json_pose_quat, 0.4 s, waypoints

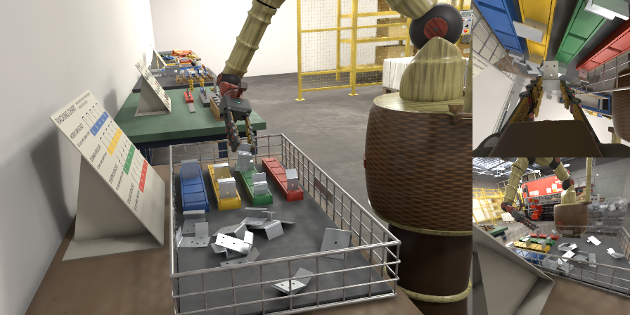R 555 101 165, -33 76 -56, -79 -55 -28, 39. Base. Camera 264 1210 500, 26 -91 -31, -97 -25 -6
{"arm": {"position": [0.555, 0.101, 0.165], "rotation": [0.319, -0.810, 0.354, 0.343], "gripper": 0.039}, "base": [0.000, 0.000, 0.000]}

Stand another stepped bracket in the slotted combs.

{"arm": {"position": [0.556, 0.035, 0.131], "rotation": [0.283, -0.727, 0.464, 0.420], "gripper": 0.030}}
